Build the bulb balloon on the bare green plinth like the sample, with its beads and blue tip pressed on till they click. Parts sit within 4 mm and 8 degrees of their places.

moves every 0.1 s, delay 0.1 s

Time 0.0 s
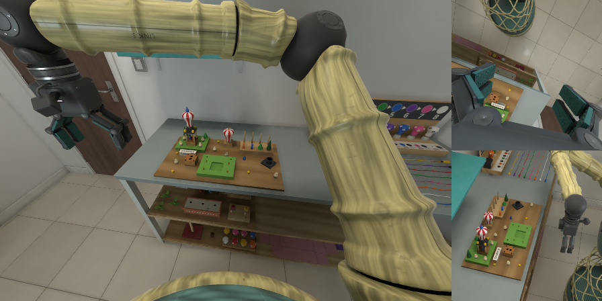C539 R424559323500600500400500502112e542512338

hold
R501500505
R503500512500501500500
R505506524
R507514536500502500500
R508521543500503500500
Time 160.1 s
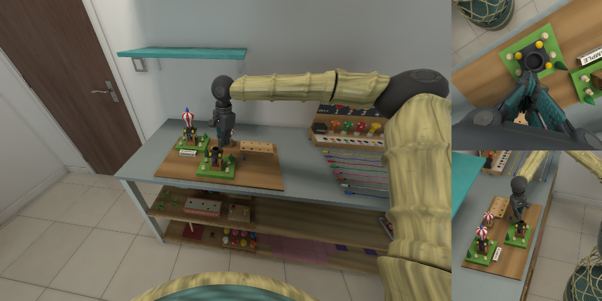C539 R499603385500600499441500581000e609535338

hold
R500501499
R500503500
R500505500
R499505500
R499505499
R499504499
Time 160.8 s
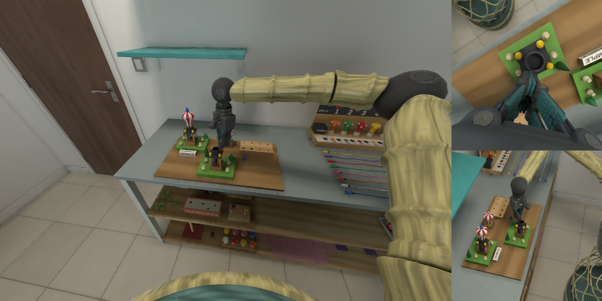C539 R499604385500600499441500581000e609536338

R500506500
R500508500
R500510500
R500512500
R500500501500500500500
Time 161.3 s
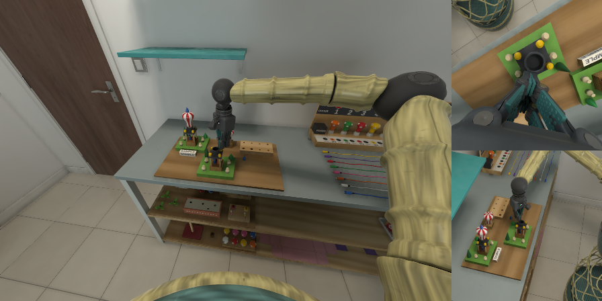C538 R499605385499600499441500581000e609537339

R500500501500500499500
R500501500
hold
hold
hold
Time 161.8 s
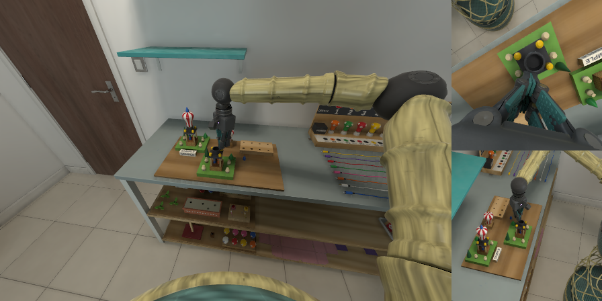C539 R499605385499600499441500581000e609536338

R500494501500499500500
R500487506500496500500
R502483521500489500500
R505485536500482500540
R506491545500478500540
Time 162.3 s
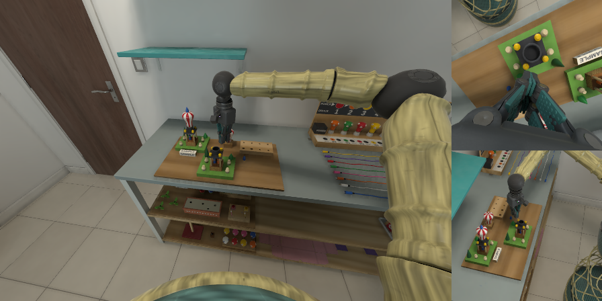C539 R500599392499600499432500573000e608536339

R506494548500475500540
R506497548500475500540
R506500548501475499532
R506503547501476500500
R505506541501478500500
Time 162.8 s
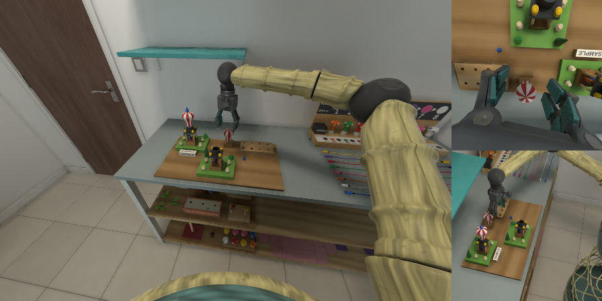C539 R503597417500600498406500535073e599542344

R504510530501485500500
R502513517501491500500
R501510507
R500504502
hold
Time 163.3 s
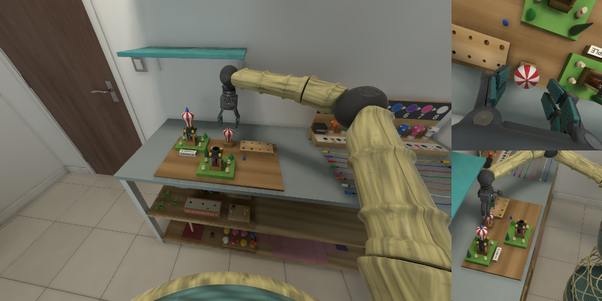C539 R505603429499600498401500515073e593547348

hold
hold
R500505500
R499510500501500499500
R499516500
R500519499500500500500
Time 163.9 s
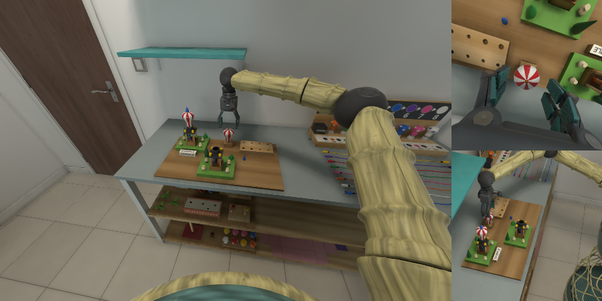C539 R505605429500600499401500515072e593548348

R501522500
R500520500
R499514500
R499508500
hold
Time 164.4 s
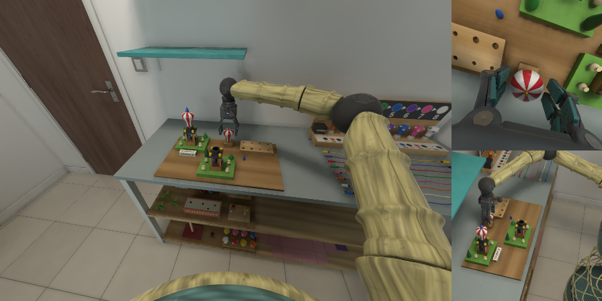C539 R505615429500600499401500515073e594553349

hold
R500499499500500500482
hold
hold
hold
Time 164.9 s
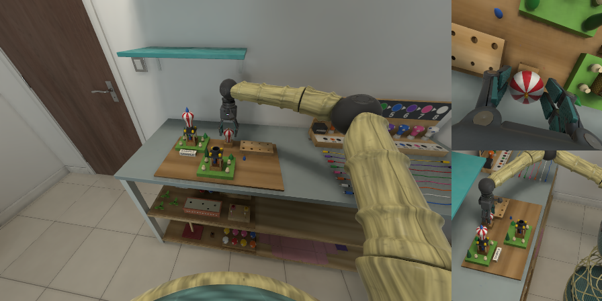C539 R505616429500600499401500515059e594553349

R500499500
R500491500
R499481499500500500496
R498468496
R497460491
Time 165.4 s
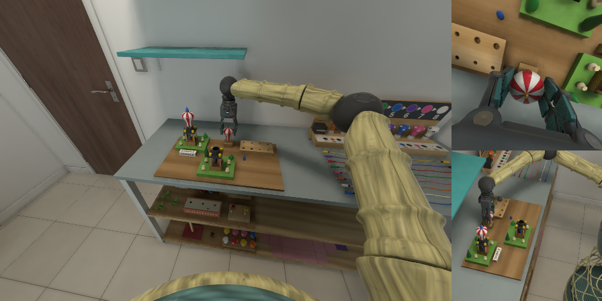C539 R505612429500600499401500515057e594551349

R494459480e505482493
R491464470
R490469464
R488474459
R487477457
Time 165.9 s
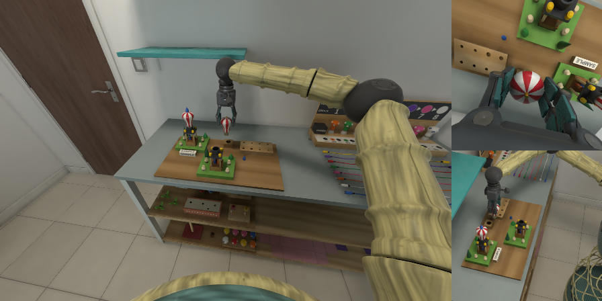C539 R501592417500600500401500515057e597541345

R487479456
R487482455
R486485454
R486488456
R487492460
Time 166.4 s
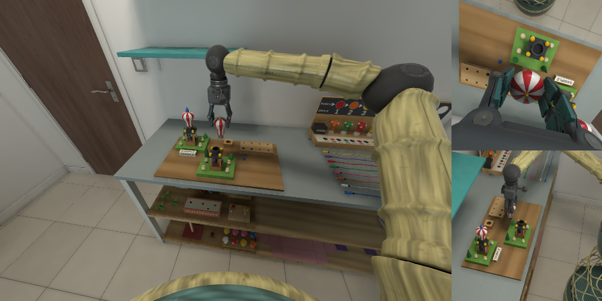C539 R494581393500600500401500515057e601532340

R491500470
R494508481
R497508491
R499505498
hold
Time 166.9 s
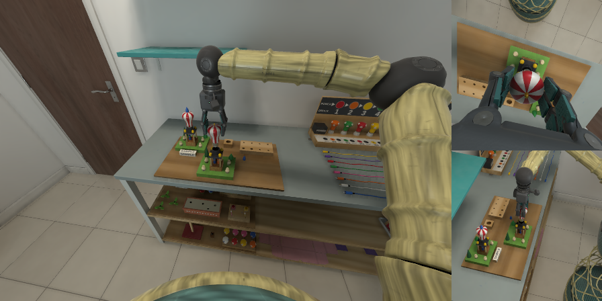C539 R490582378500600499401500515057e602530338

R500500500
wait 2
R500501500
R500504500
R500505500
R500505500
